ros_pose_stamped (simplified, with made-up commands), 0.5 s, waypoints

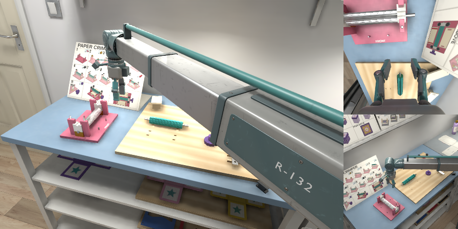R 712 -623 132, 0 0 -100, 5 -100 0, 51. Base. Camera 325 109 529, 17 -84 -52, -97 -23 5
pose: {position: {x: 0.7118, y: -0.6234, z: 0.1317}, orientation: {x: 1.000, y: 0.026, z: 0.000, w: 0.001}}
gripper: {position: 0.0510}
base: {forward: 0.0000, left: 0.0000, turn_left: 0.000}

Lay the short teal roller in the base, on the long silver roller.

pose: {position: {x: 0.4990, y: -0.6231, z: 0.0840}, orientation: {x: 1.000, y: 0.007, z: 0.001, w: -0.002}}
base: {forward: 0.0002, left: 0.0000, turn_left: 0.000}
